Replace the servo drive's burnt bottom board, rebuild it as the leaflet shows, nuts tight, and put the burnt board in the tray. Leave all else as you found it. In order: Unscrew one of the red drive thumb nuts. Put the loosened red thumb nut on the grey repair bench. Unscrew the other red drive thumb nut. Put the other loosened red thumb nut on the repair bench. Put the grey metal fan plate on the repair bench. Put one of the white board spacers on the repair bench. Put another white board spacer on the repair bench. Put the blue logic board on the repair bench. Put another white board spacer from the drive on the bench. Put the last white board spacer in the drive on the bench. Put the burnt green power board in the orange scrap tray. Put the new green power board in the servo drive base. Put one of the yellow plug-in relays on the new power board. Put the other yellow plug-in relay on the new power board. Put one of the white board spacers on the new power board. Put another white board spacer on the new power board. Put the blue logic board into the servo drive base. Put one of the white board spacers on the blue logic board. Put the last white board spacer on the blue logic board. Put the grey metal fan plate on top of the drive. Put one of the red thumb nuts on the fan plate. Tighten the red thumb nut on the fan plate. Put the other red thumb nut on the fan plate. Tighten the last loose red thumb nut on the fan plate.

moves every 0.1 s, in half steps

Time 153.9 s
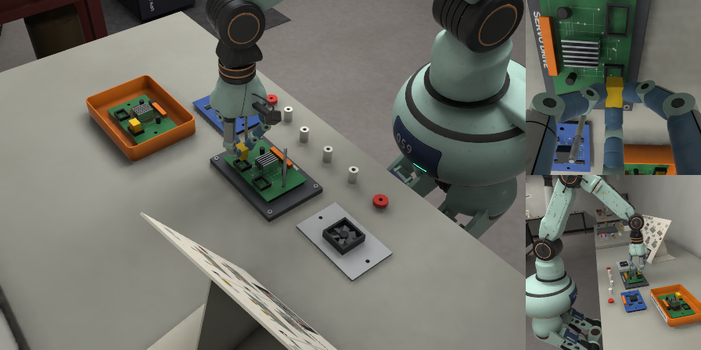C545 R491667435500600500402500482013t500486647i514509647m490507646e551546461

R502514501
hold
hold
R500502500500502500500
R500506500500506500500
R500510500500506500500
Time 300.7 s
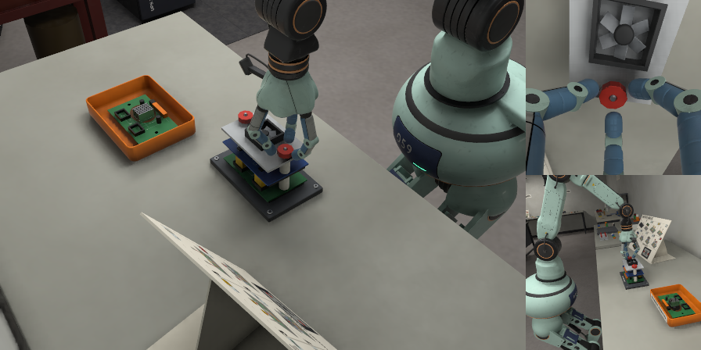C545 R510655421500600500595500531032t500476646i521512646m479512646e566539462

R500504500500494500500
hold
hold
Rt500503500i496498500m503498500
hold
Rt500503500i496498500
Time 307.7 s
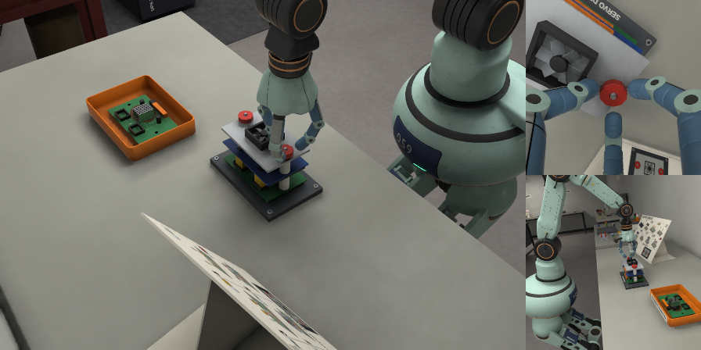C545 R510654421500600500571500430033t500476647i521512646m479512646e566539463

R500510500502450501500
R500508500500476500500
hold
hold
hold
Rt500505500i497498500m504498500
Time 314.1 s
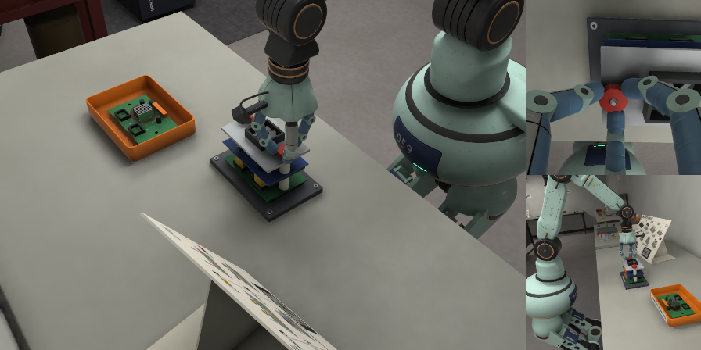C545 R510656421500600500485500599022t500482646i518507646m485512646e565539462

R500488500t500499500i501500500m499500500
R500482500t500497500i503502500m497501500
R500472500t500496500i503502500m497502500
R500468500m497502500
R500464500t500497500i502503500m497501500
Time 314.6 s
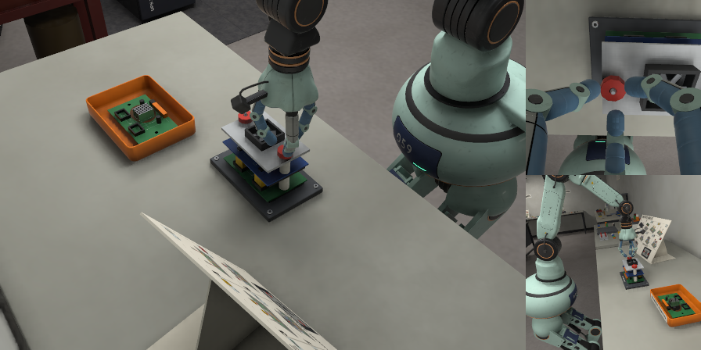C545 R510650421500600500485500599030t500477646i521509647m482513646e568538463

R500464500m497499500
R502476501i500503500
hold
hold
hold
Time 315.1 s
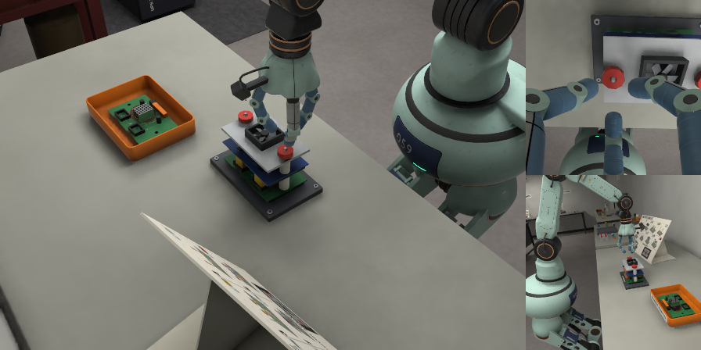C545 R510645421500600500485500599033t500476646i521512647m479512646e570537465

hold
R507490519t500494500i505503500m494503500
R516478538t500482500i516509500m484509500
R524466562t500471500i525515500m475515500
R530458578t500471500i526515500m474515500
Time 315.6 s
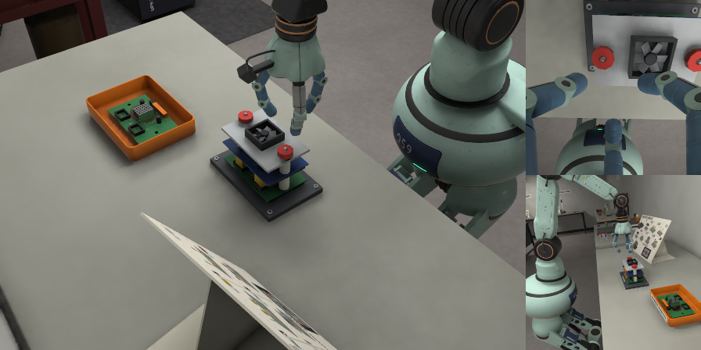C545 R513641429500600500485500599063t500460647i534519647m466520647e576534470

R533454586
R536454589
R537458587
R533466581
R523482561
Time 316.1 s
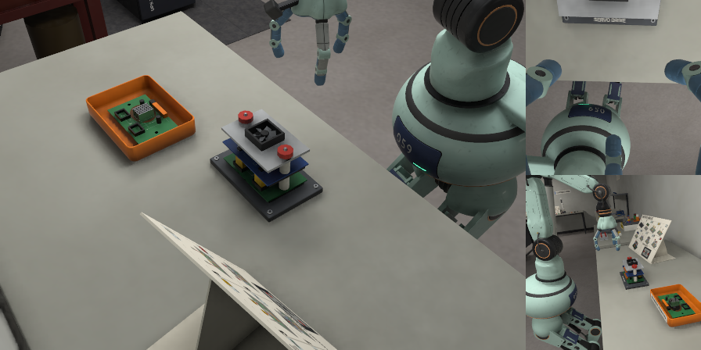C545 R522630452499600499485501599103t500441647i551529647m449530647e597531479

R515496540
R507502519
hold
hold
hold
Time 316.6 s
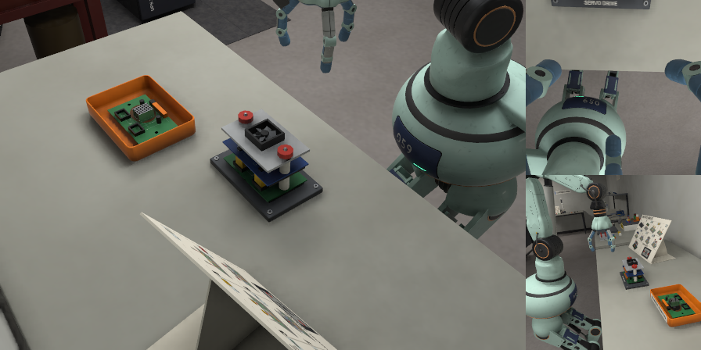C545 R524629458500600500485500599103t500441647i551530647m448530647e601531479

hold
hold
hold
hold
hold
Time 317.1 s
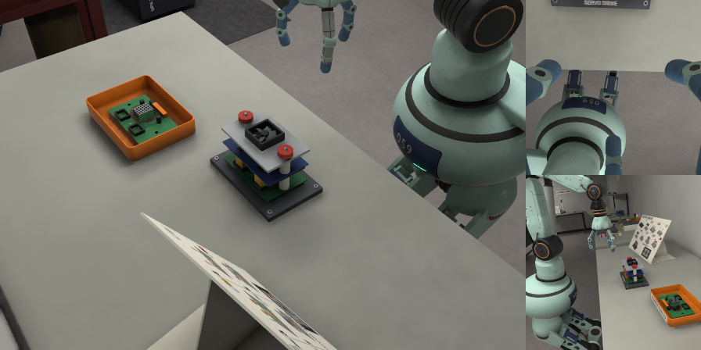C545 R524629458500600500485500599103t500441647i551530647m448530647e601531479

hold
hold
hold
hold
hold
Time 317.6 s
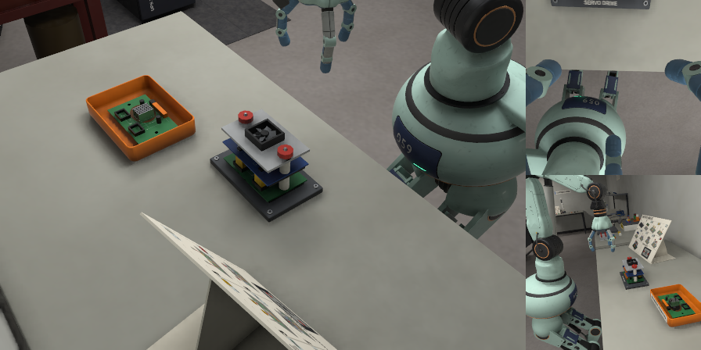C545 R524629458500600500485500599103t500441647i551530647m448530647e601531479

done
